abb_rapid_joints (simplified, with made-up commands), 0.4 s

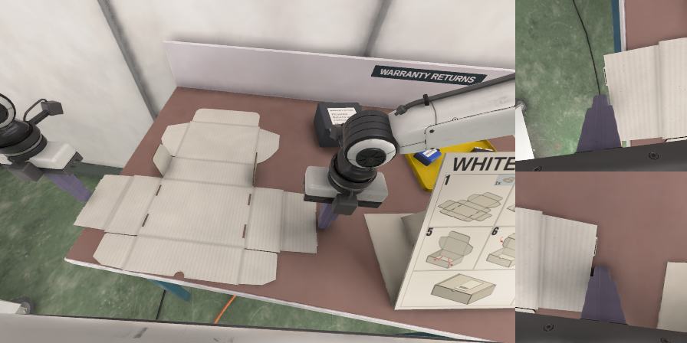R joints 106 31 -126 118 90 -60 86, 371 -133 12, 0 0 -100, -6 -100 0, 0. L joints 104 75 -122 100 90 -71 20, 411 439 13, 0 0 -100, -7 -100 0, 0. Torso joints 384. Head 3 53. Camera 144 4 494, 60 3 -80, 5 -100 0
T_ROB_R: MoveAbsJ [106.0,31.0,-125.8,117.7,90.2,-59.6,85.9], v10, fine, tool0;
T_ROB_R: g_MoveTo 0.0;
T_ROB_L: MoveAbsJ [103.5,75.4,-122.0,100.4,90.1,-70.9,20.2], v10, fine, tool0;
T_ROB_L: g_MoveTo 0.0;
Set_torso [383.6];
Set_head [2.9,53.3];

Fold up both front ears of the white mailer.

T_ROB_R: MoveAbsJ [106.4,29.8,-124.6,117.4,91.4,-60.4,86.4], v30, fine, tool0;
T_ROB_R: g_MoveTo 0.9;
T_ROB_L: MoveAbsJ [104.2,75.4,-121.2,102.1,90.0,-72.2,21.9], v30, fine, tool0;
T_ROB_L: g_MoveTo 0.5;
Set_head [2.8,53.3];
